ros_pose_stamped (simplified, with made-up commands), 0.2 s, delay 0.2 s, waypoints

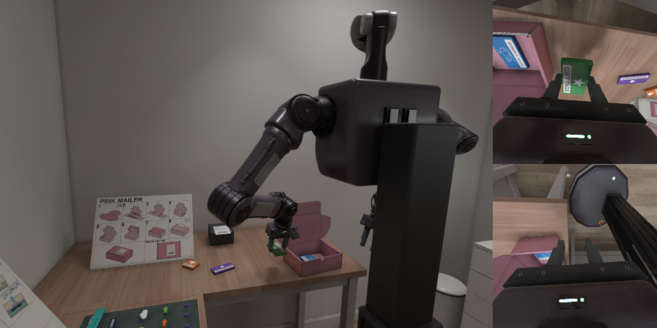R 228 -213 120, -3 34 -94, -100 -8 0, 40. L 326 152 112, 33 0 -94, -1 100 -1, 49. Base. Camera -559 563 602, 94 -29 -15, -29 -96 2
right_pose: {position: {x: 0.2280, y: -0.2127, z: 0.1202}, orientation: {x: -0.724, y: 0.668, z: 0.128, w: 0.118}}
right_gripper: {position: 0.0396}
left_pose: {position: {x: 0.3257, y: 0.1516, z: 0.1120}, orientation: {x: -0.004, y: 0.986, z: -0.002, w: 0.167}}
left_gripper: {position: 0.0493}
base: {forward: 0.0000, left: 0.0000, turn_left: 0.000}

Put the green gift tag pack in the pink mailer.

right_pose: {position: {x: 0.2281, y: -0.2129, z: 0.1201}, orientation: {x: -0.721, y: 0.670, z: 0.127, w: 0.119}}
left_pose: {position: {x: 0.3363, y: 0.0561, z: 0.1130}, orientation: {x: 0.015, y: 0.986, z: -0.005, w: 0.166}}
left_gripper: {position: 0.0473}
base: {forward: 0.0001, left: 0.0004, turn_left: 0.000}
